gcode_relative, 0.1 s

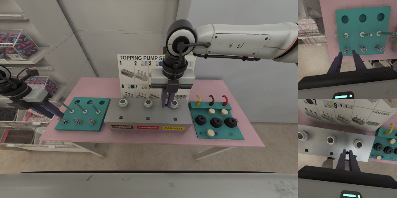R 392 -74 162, -1 -1 -100, -3 -100 1, 13. L 383 462 78, 0 0 -100, 6 -100 0, 40. Base. Head 0 52. Camera 145 0 515, 61 0 -79, 0 -100 0

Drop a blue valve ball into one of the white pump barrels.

T1 G91 G1 X4.4 Y23.0 Z0.1 A0.0 B0.0 C0.0 S9.0
